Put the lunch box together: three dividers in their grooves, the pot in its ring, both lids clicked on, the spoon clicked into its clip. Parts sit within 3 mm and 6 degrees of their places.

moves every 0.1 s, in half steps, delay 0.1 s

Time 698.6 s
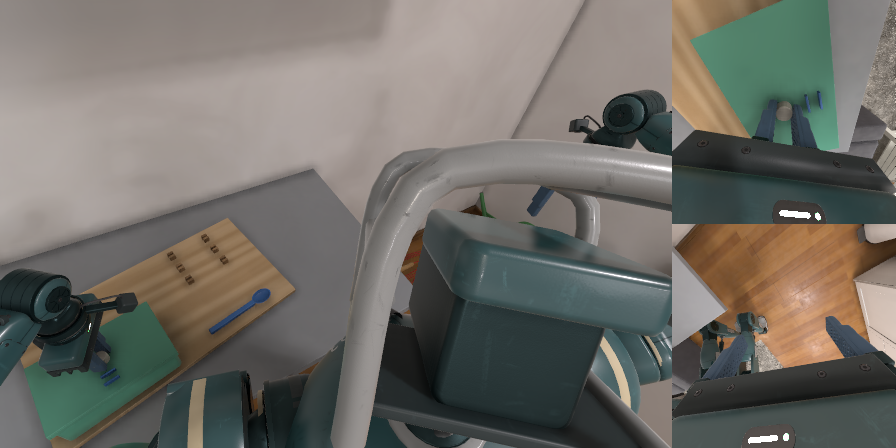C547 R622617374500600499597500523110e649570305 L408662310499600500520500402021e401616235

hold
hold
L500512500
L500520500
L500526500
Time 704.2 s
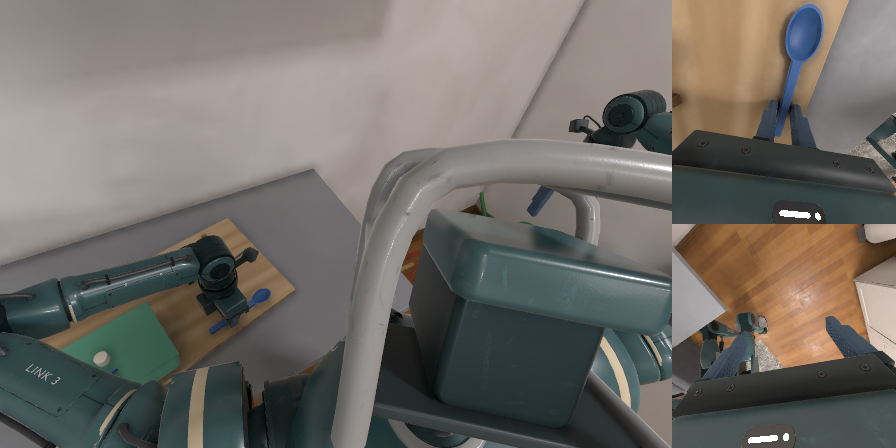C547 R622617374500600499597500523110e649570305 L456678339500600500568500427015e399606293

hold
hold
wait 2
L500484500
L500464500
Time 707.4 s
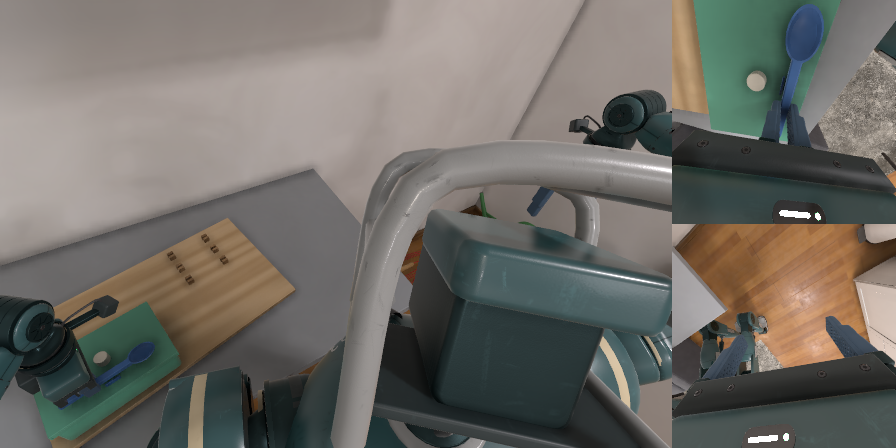C547 R622617374500600499597500523110e649570305 L410659298499600499567500426011e407617224

L499502502
L499500502
L499500502
L497500503
hold
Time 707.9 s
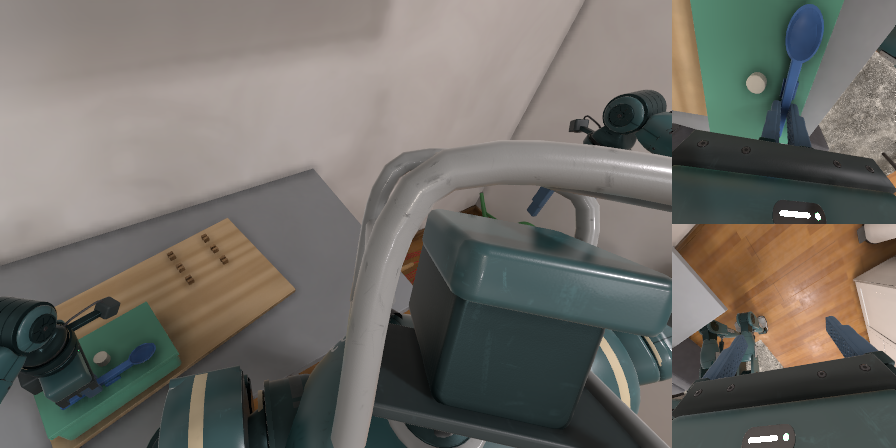C547 R622617374500600499597500523110e649570305 L410660298499600499567499426011e407617224

L499502502
L499506502
L499510502
L500508500
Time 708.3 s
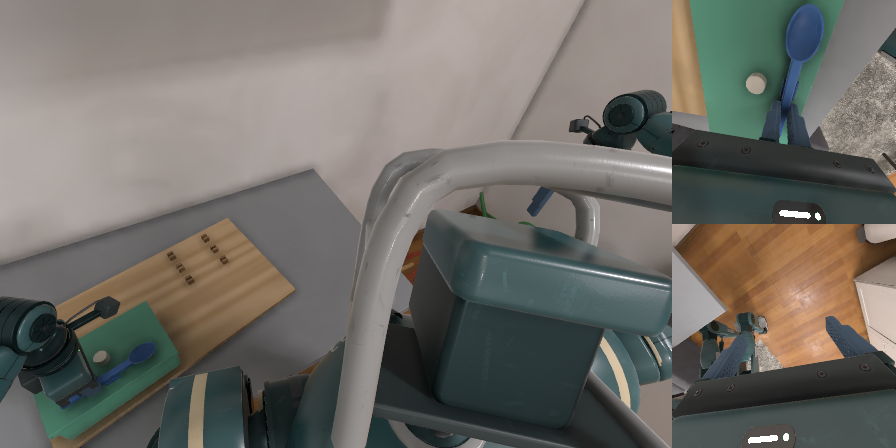C547 R622617374500600499597500523110e649570305 L410661298499600499567500426011e407616225

L500506500
L500504500499500502500
hold
hold
L501510498
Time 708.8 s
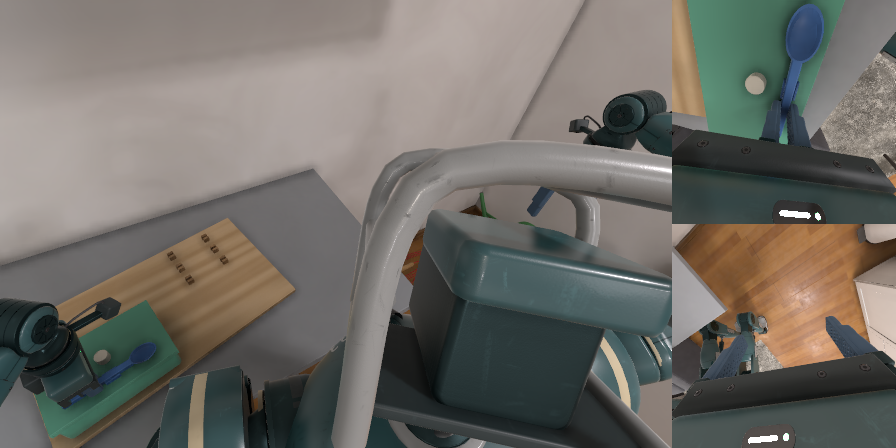C547 R622617374500600499597500523110e649570305 L410661299499600499567500426011e407616224

L501516498
L501522498
L501526498
L500526500
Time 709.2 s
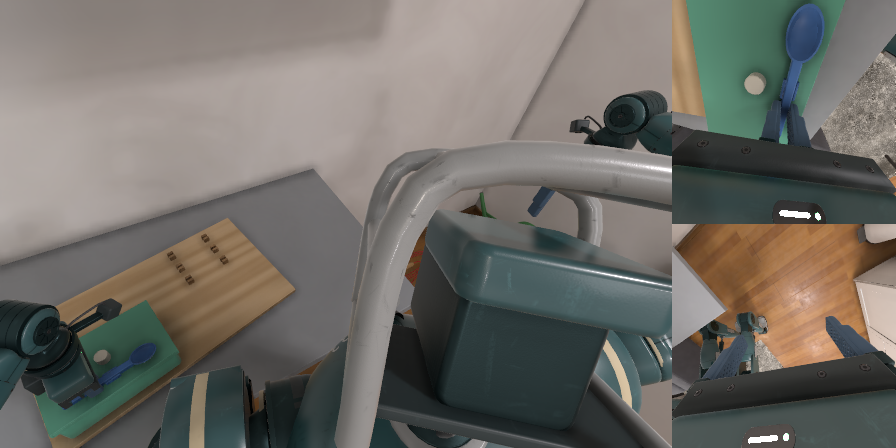C547 R623617374500600500597500523110e649570305 L410662298498600500567501426011e407616224

hold
L500520500
L500514500
L500510500
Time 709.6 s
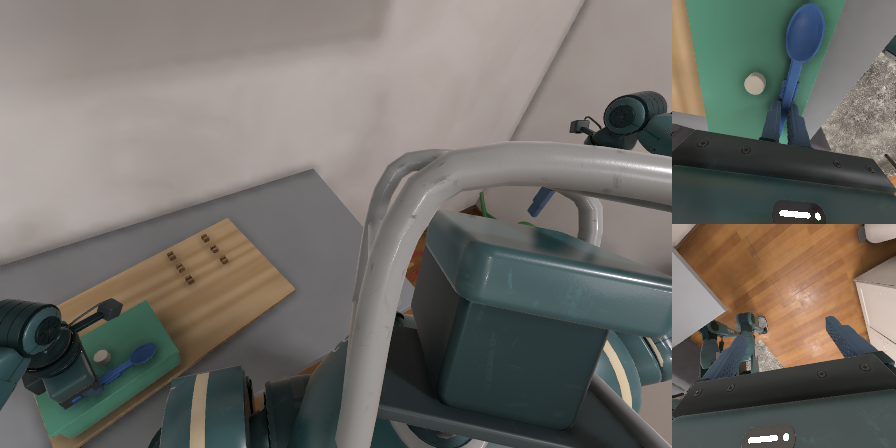C547 R623617374500600500597500523110e649570305 L410662298498600499567501426011e407616224

L500506500
L500504500
hold
hold
L500504500501500498515
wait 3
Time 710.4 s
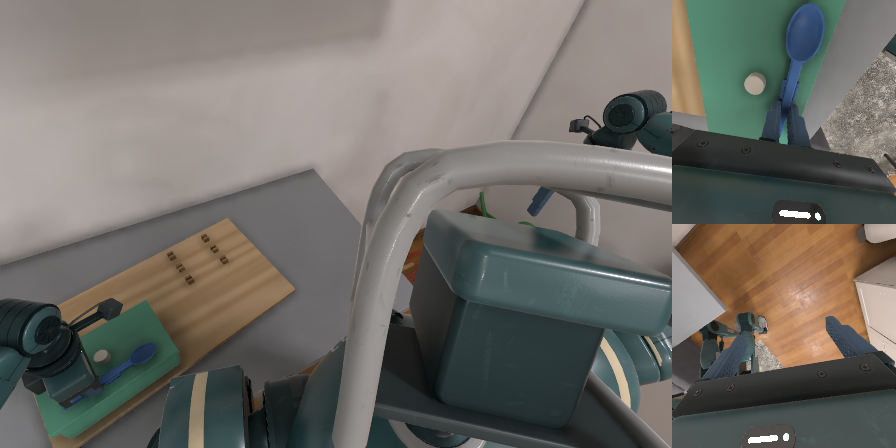C547 R623617374500600499597500523110e649570305 L410662298498600499567501426011e407616224

hold
hold
hold
hold
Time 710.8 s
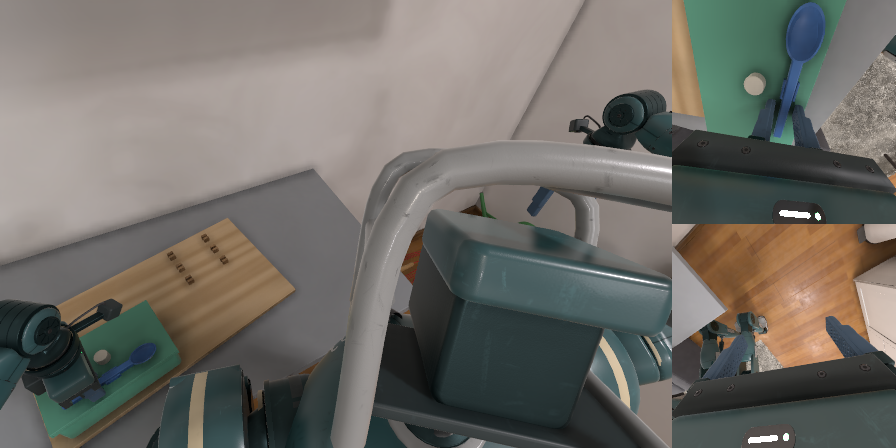C547 R622617374500600499597500523110e649570305 L410662298499600499567500426026e407616224

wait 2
L500478500
L501450498500500500534
L504424495
L509410489e493478506
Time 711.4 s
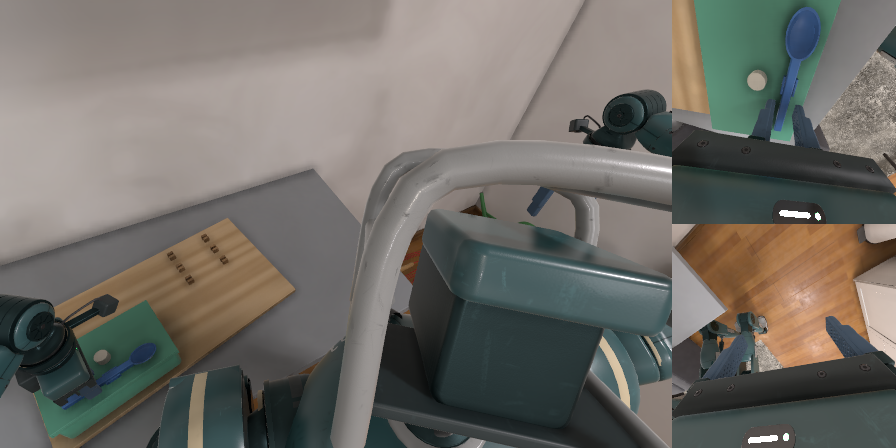C547 R622617374500600499597500523110e649570305 L410657298499600499567501426028e407616225

L521408477e499466497
Re499498502 L533418466498500499500e505466489
Re501500498 L530438467e509472484
L523460473e510480487
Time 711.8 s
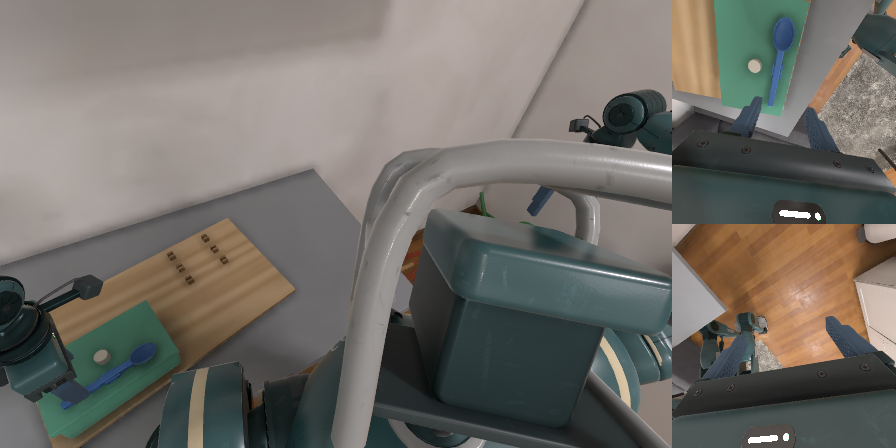C547 R622617374500600499597500523110e649570305 L414638294499600500567501426060e407610224

L513482486e507488490
L504496495e501498498
Le500500500
hold
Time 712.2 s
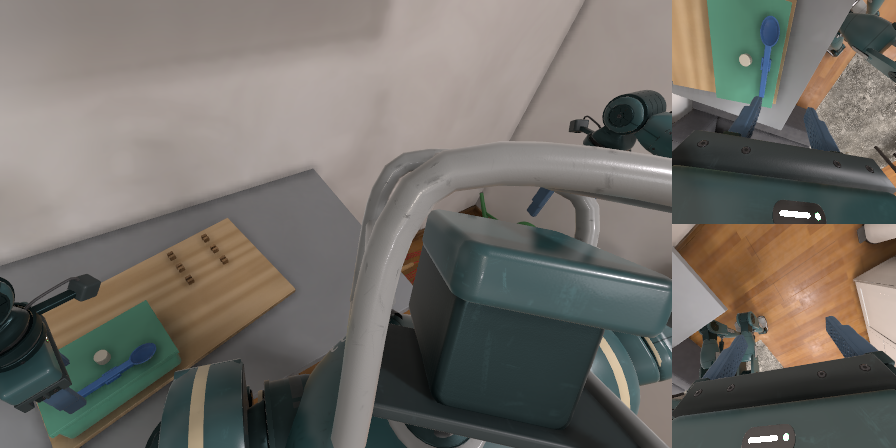C547 R622617374500600499597500523110e649570305 L417632290499600499567500426060e408608222

hold
hold
hold
hold
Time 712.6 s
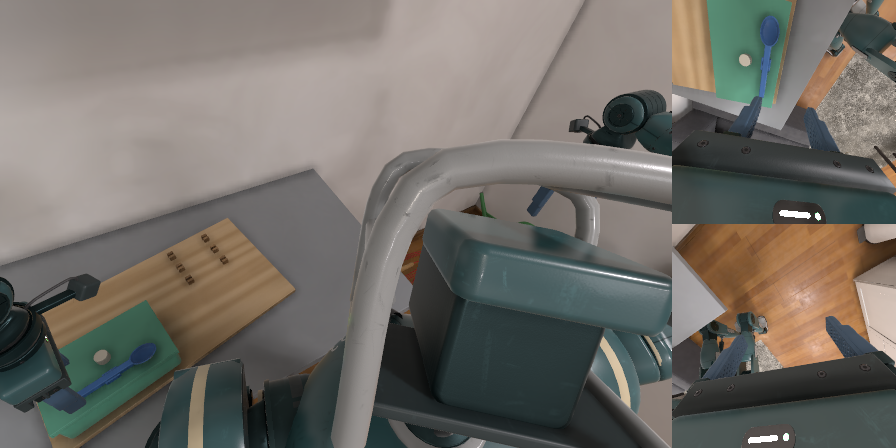C547 R622617374500600499597500523110e649570305 L417632290499600499567500426060e408608222

hold
hold
hold
hold
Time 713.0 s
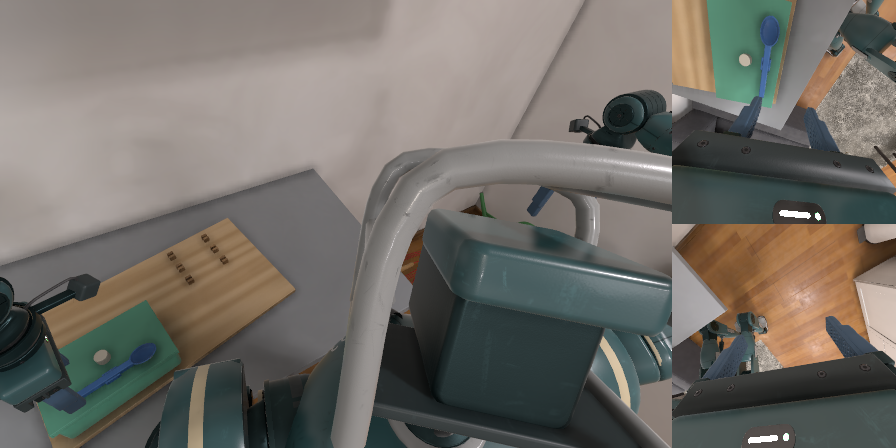C547 R622617374500600499597500523110e649570305 L417632290499600499567500426060e408608222

done
